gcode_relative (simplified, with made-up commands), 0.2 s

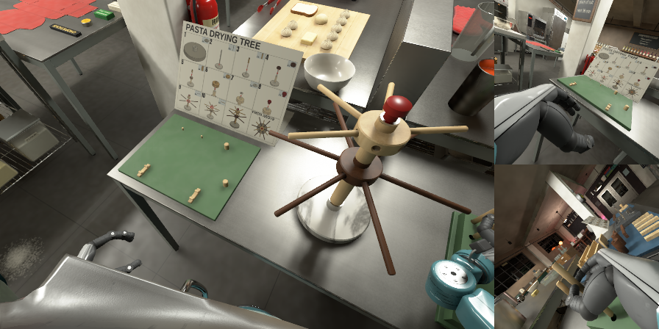R 470 -467 140, 98 -18 -1, -18 -98 0, 0, tips 18 35 106, 19 56 108, 7 44 67. L 202 324 61, 60 -62 -50, -71 -70 1, 54, tips 15 -12 124, 21 -81 125, 4 -81 125. Base. Camera 113 20 635, 56 16 -81, 27 -96 0

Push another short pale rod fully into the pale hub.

T1 G91 G1 X-8.1 Y17.5 Z28.4 A-3.9 B-2.4 C3.5 S0.0
T1 M100 (middle) 0.0 0.0 -1.8
